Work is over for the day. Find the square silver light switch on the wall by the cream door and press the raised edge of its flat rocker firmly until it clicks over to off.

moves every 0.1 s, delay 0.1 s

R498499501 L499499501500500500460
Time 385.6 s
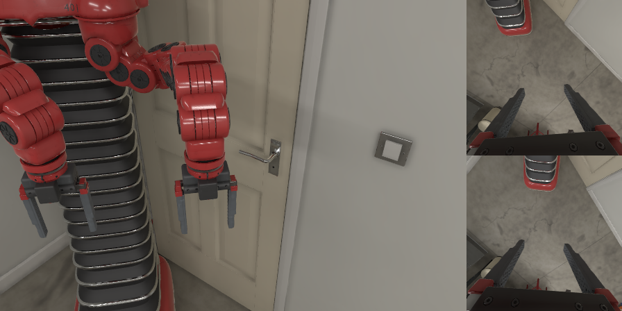C535 R422638378500600500598500518080e380576404 L488638381500600500598500518080e479576429

L508500507501500498460
L521501515502500495460
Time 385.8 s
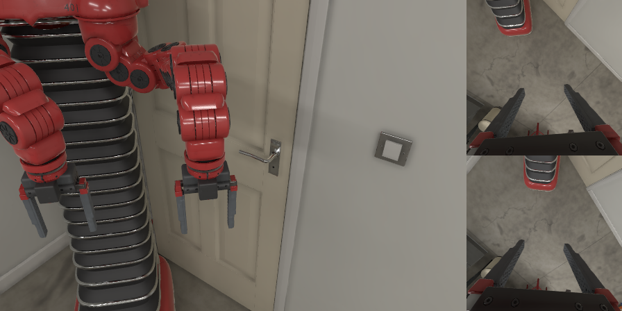C535 R421638378500600500598500518080e380576404 L489638381500600500598500518080e479576429

L537503524503500492460
Re502499499 L548505531503500490460e513506515
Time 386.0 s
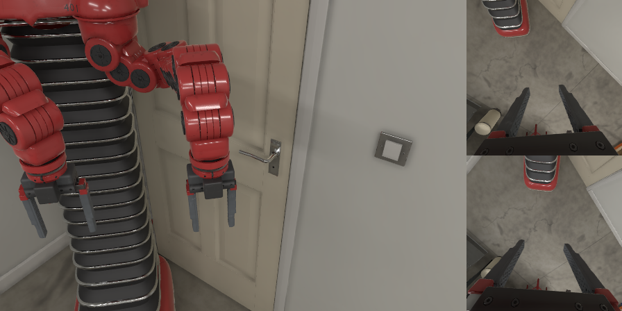C535 R421638377500600500598500518080e380576404 L491639383502600501598498518059e480576430

L555506535504500489460e514510516
L556506536504500489470
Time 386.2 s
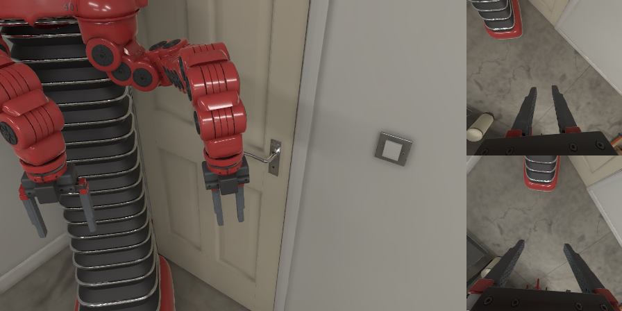C535 R421638378500600500598500518080e380576404 L502640389509600504598490518023e482577433

L557505536505500488500e514514515
Re502495499 L556504536504500488500e513516515
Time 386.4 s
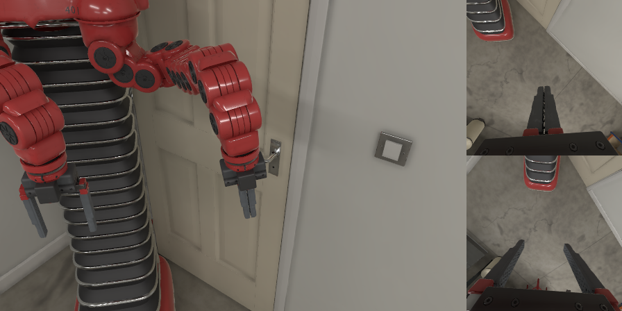C535 R421638378500600500598500518080e380576403 L513642395516599506597484517000e485579437

Re502497499 L554505536504500488500e512517515
Re500501499 L555506537504500488500e512516515
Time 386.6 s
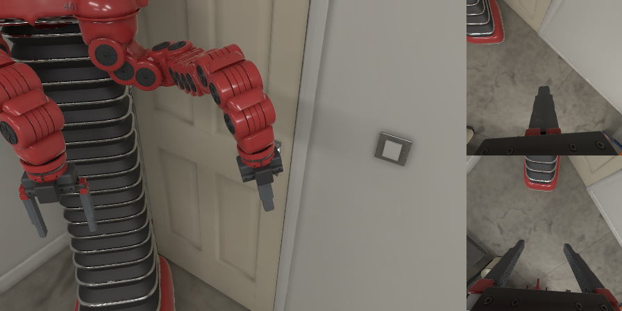C535 R422638378500600500598500518080e380575403 L523643401522597509596476517000e487581440

Re500500499 L556504537505500488500e513512515
Re500499499 L556504537505500488500e513514514
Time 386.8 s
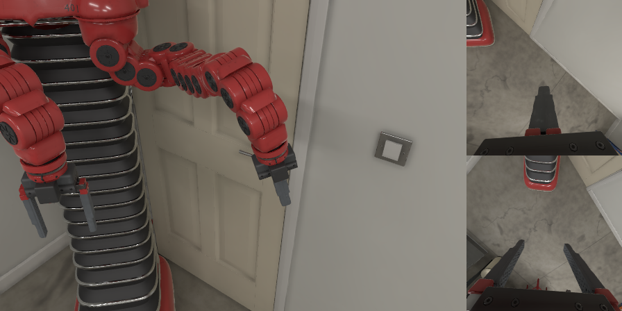C535 R421638378500600500598500518080e380576403 L533644408529595511594469516000e489584443

Re500499499 L555504537504500487500e513517514
Re500499499 L554504538504500487500e513518515
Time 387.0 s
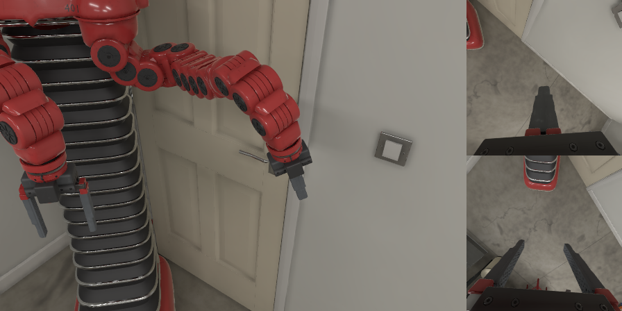C535 R421638378500600500598500518080e380576403 L543645414536592514591462515000e492586446

Re501499499 L554504539504500488500e513519515
Re501499499 L555503539504500488500e515516515
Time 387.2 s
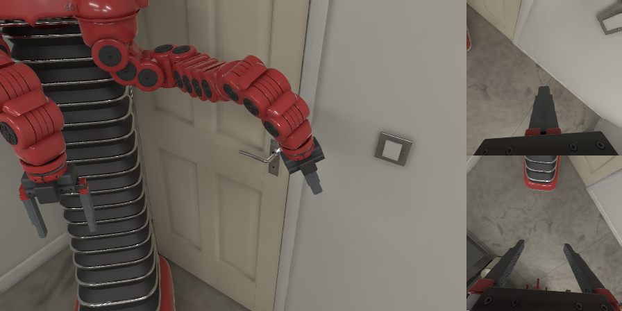C535 R421638378500600500598500518080e380576404 L553646420542589516588456514000e494590448

Re502498499 L554503538504500488500e515515516
Re502499499 L554503540504500487500e515517516
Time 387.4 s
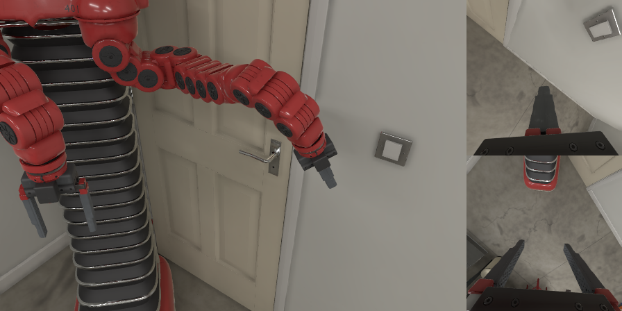C535 R421638378500600500598500518080e380576403 L563647427548586519585450513000e497593451

Re503499499 L553503539504501487500e516515517
L552503539504501487500
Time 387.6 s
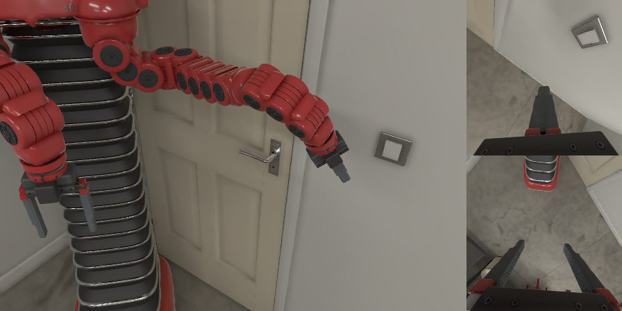C535 R421638378500600500598500518080e380575403 L573648434554582521582443512000e500595454

L552501540504501487500
L552501541504500487500
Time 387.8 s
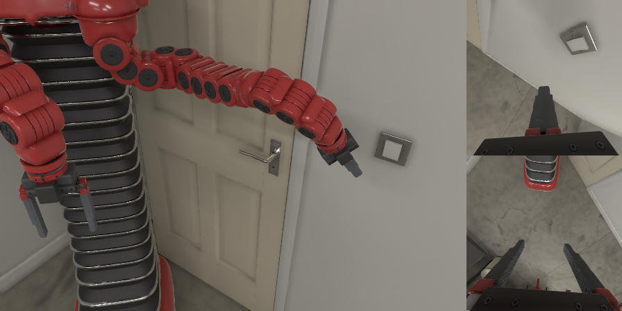C535 R421638378500600500598500518080e380576403 L583649441560577523577437510000e503597457

L551500542504501487500
L550500543504501487500
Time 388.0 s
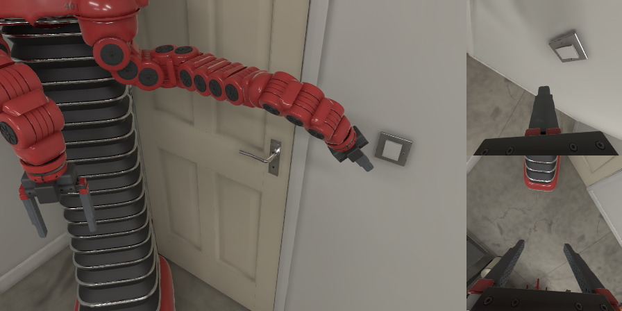C535 R421638378500600500598500518080e380576403 L592649448565572526573432508000e507598460

L543500539503501489500
L533500532502500491500
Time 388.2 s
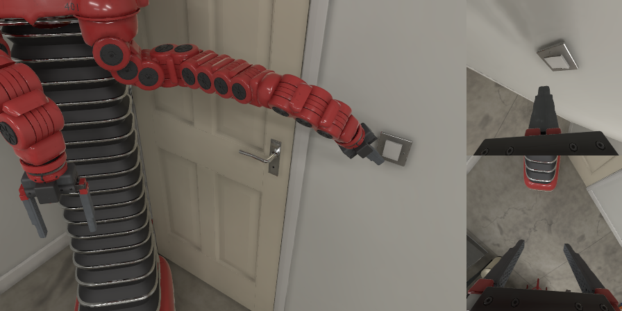C535 R421638378500600500598500518080e380576403 L601649455570566527567426505000e510598463

L521499521501500494500
hold
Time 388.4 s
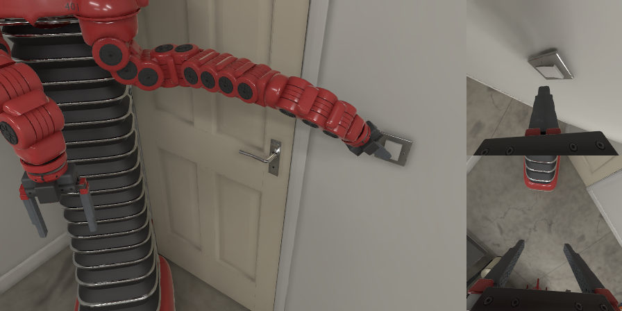C535 R422638378500600500598500518080e380576403 L607650461573562529564423505000e513599466

L501499504500501498500
hold
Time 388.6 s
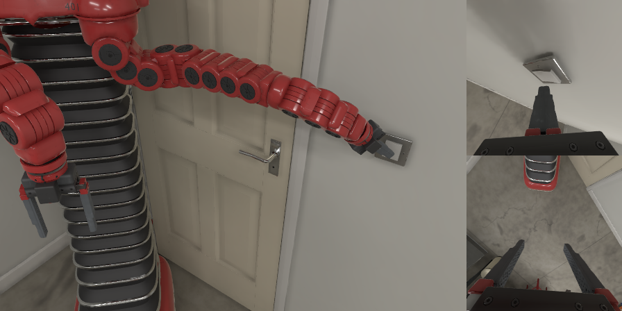C535 R422638378500600500598500518080e380576403 L609650462574561529563422504000e514599466

hold
hold
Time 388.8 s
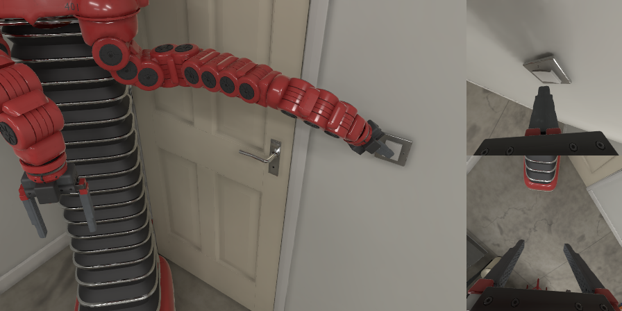C535 R421638378500600500598500518080e380576403 L609650462575560528562422504000e514599467

L499498501e501506499
Re501498500 L500497503e501509500
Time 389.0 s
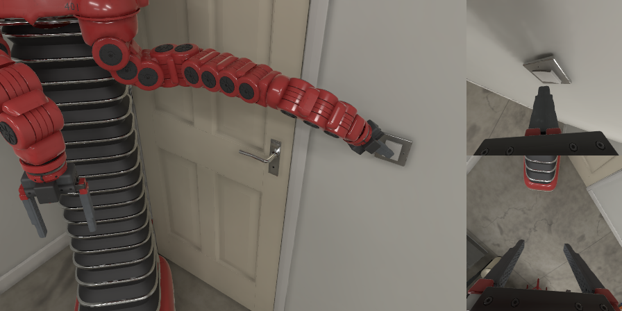C535 R421638378500600500598500518080e380576403 L609650462575560528562422504000e514599467

Re502498501 L501497505e502511501
Re502498500 L502496508e502511502
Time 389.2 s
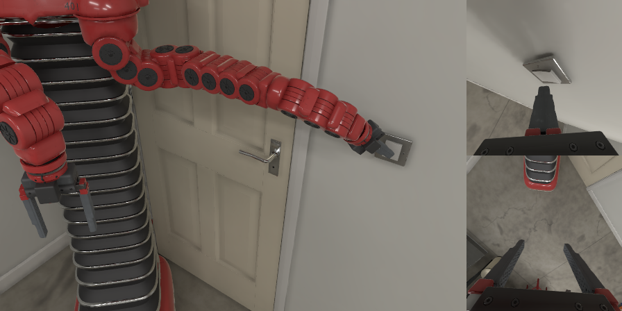C535 R421638378500600500598500518080e380575403 L609650463574561528562422504000e514601467

L502494507e502508502
L502495507
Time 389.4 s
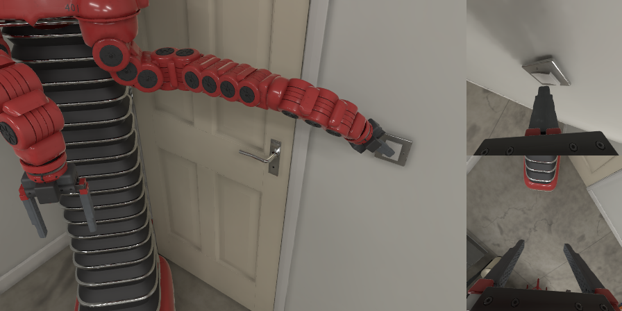C535 R421638378500600500598500518080e380575404 L610649464574561528562422504000e514602468

L502497507
L502497506
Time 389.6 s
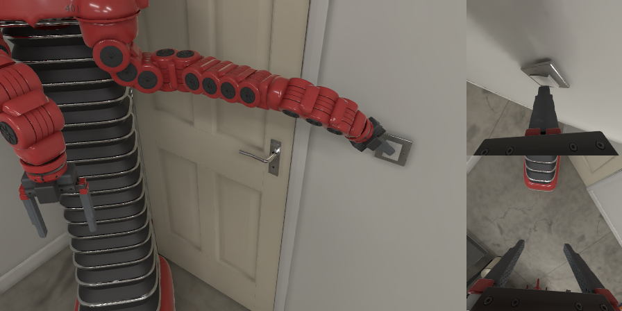C535 R421638378500600500598500518080e380575403 L610649465574561528562422504000e515604469

L501498506
L501498506
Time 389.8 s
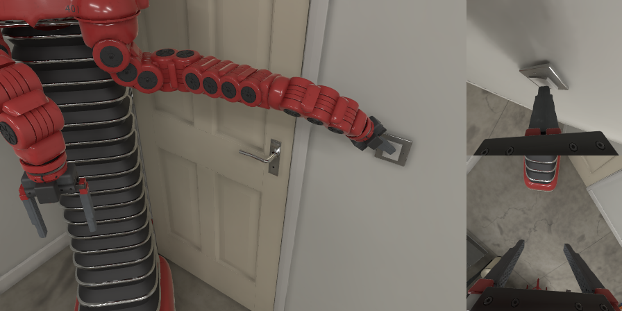C535 R421638378500600500598500518080e380575403 L611649466574561528562422504000e515603470

L502498507
L502498507
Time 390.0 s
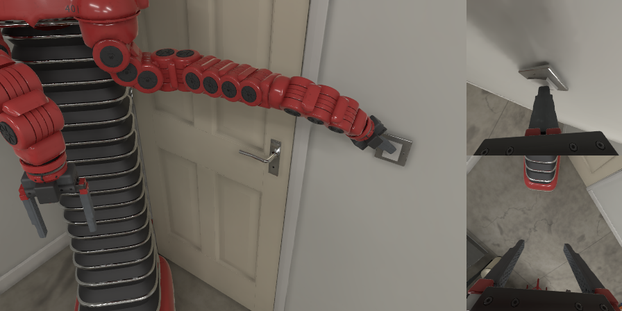C535 R421638378500600500598500518080e380575403 L612649467575560528562422504000e515603470

L501498505
hold
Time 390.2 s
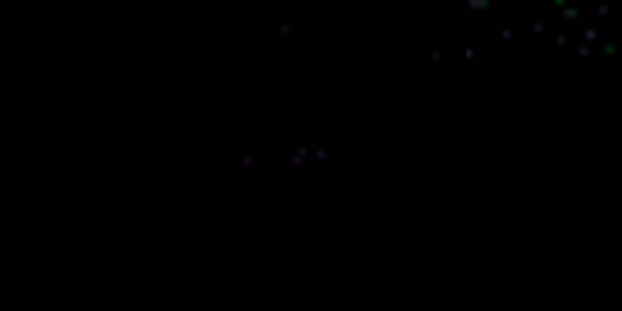C535 R421638378500600500598500518080e380575403 L612649467575561528562422504000e516603470

hold
L495498497
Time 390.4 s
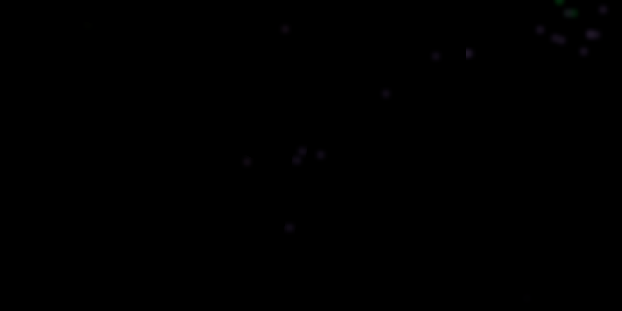C535 R421638377500600500598500518080e380575403 L612649467574561528562422504000e516603471

L488496488500499500540
L478494476
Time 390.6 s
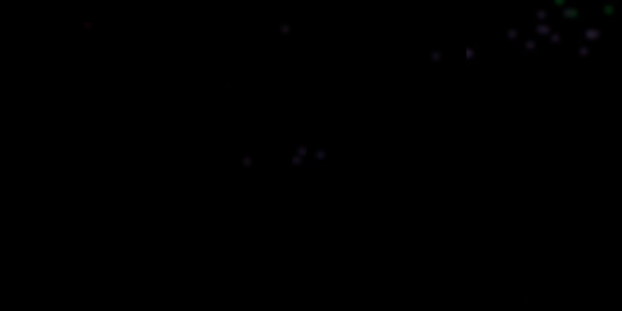C535 R422638378500600500598500518080e380575404 L611649467574561528562422504000e516603471

L471490468500500500540
L465486465500500499540
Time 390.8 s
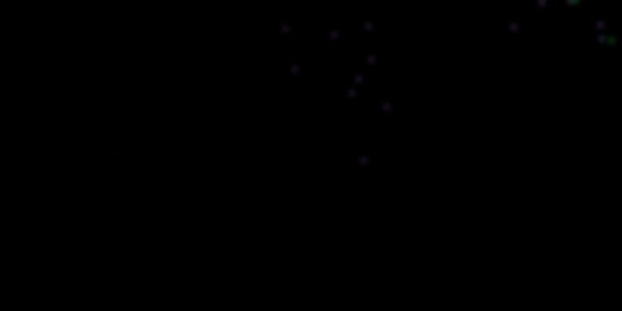C535 R422638378500600500598500518080e380575404 L608648462574561528562422504013e514603469

L463484466500500500540
R499499502 L465484472500500500540
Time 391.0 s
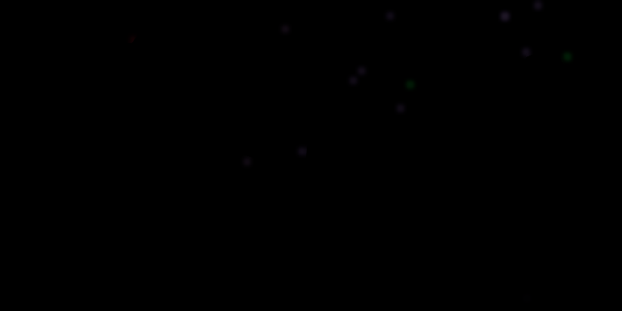C535 R421638378500600500598500518080e380575403 L602645456575560528562421504042e510603466

L472485478500500500531
R500499502 L482490488
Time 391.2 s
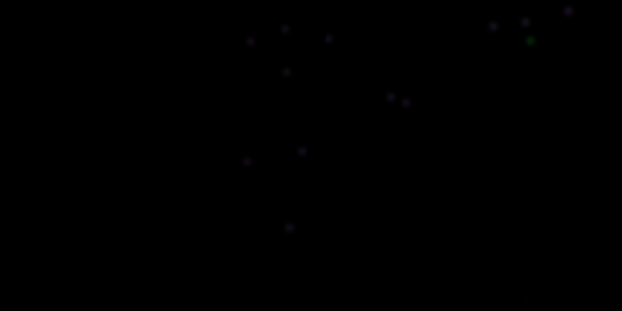C535 R421638378500600500598500518080e380575403 L596643450575560527562421504071e506603463

hold
L496498500
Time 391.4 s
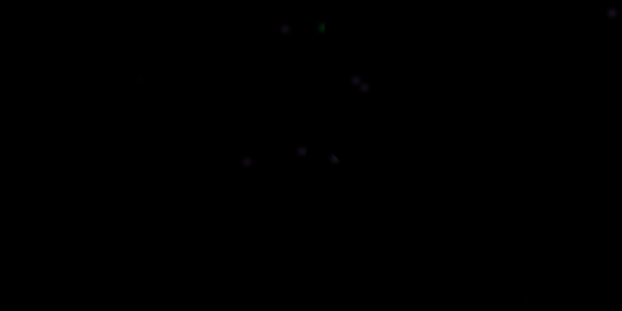C535 R422638378500600500598500518080e380575404 L593641448575560528562421504080e503603462

hold
hold
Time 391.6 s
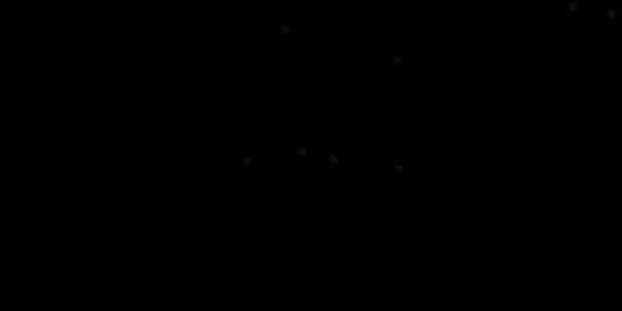C535 R422638378500600500598500518080e380575404 L593641448575560528562421504080e503602462

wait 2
L498497502
L497496502
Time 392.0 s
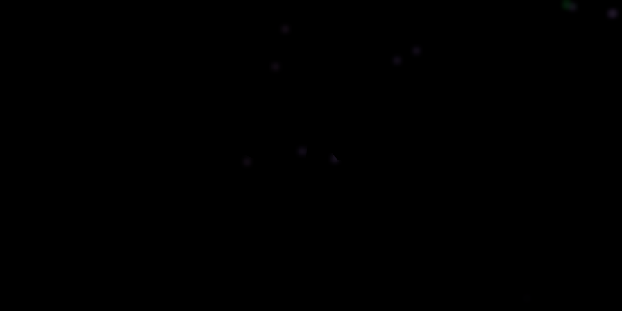C535 R422638378500600500598500518080e380575404 L593641448575560528562421504080e503602461

hold
hold
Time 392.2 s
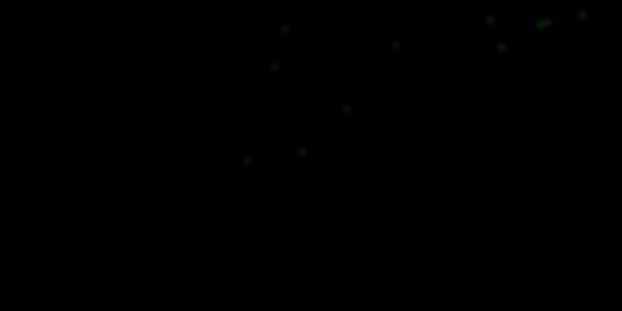C535 R422638378500600500598500518080e380575404 L593641448575560528562421504080e503602462

hold
hold
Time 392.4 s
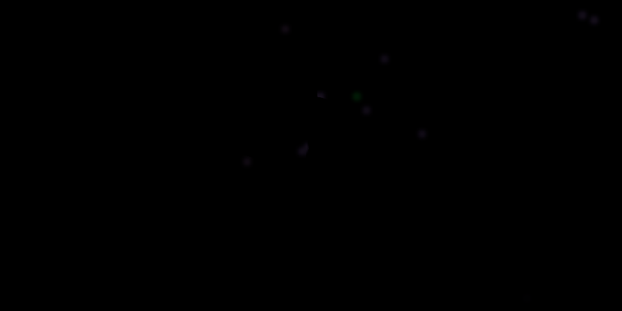C535 R422638378500600500598500518080e380575404 L592641448575560528562421504080e503602462

hold
hold
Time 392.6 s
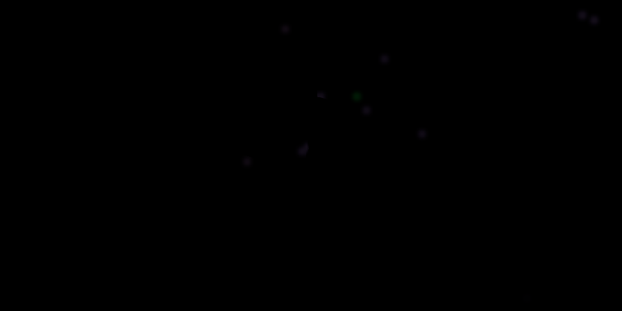C535 R422638378500600500598500518080e380575403 L592641448575560528562421504080e503602462

hold
hold
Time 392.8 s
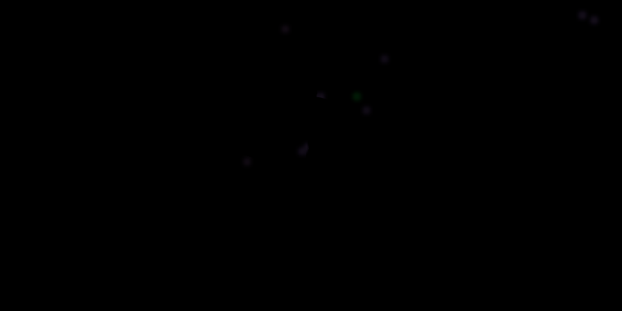C535 R422638378500600500598500518080e380575404 L592641448575560528562421504080e503602462

hold
